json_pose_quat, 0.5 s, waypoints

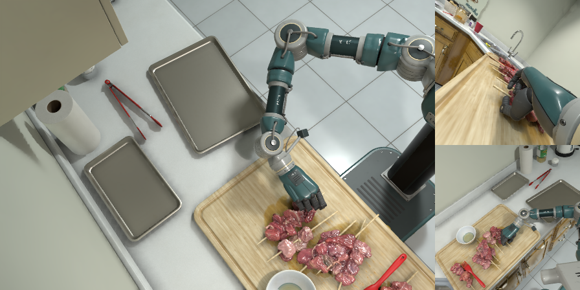R 481 -69 38, -3 52 -85, 3 85 52, 9, tips 18 30 107, 18 64 108, 6 43 74, -10 40 66, -22 39 60. Camera 819 94 1248, -18 -37 -91, -79 60 -9
{"arm": {"position": [0.481, -0.069, 0.038], "rotation": [0.017, -0.013, -0.962, -0.272], "gripper": 0.009, "thumb": [0.018, 0.030, 0.107], "index": [0.018, 0.064, 0.108], "middle": [0.006, 0.043, 0.074], "ring": [-0.010, 0.040, 0.066], "little": [-0.022, 0.039, 0.060]}}

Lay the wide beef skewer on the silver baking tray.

{"arm": {"gripper": 0.000, "thumb": [0.018, 0.035, 0.107], "index": [0.019, 0.056, 0.108], "little": [-0.021, 0.039, 0.060]}}
